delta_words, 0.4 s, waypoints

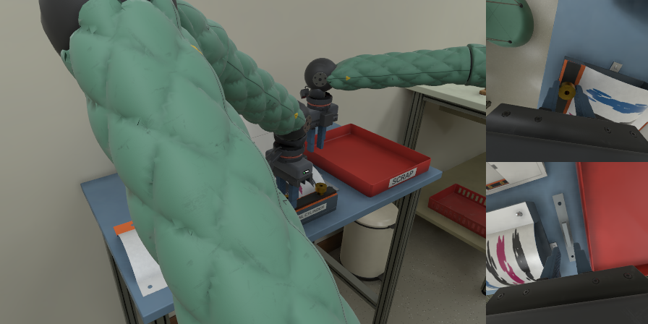R 202 490 961, 0 100 -1, 85 0 53, 26. L 95 516 727, 1 100 0, -60 0 80, 28. Base. Camera 597, -1 49 87, 100 2 0

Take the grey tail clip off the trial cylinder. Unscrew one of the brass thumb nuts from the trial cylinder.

R right 0 tipaway 0 L down 1 ccw 6 close 13 B500500500
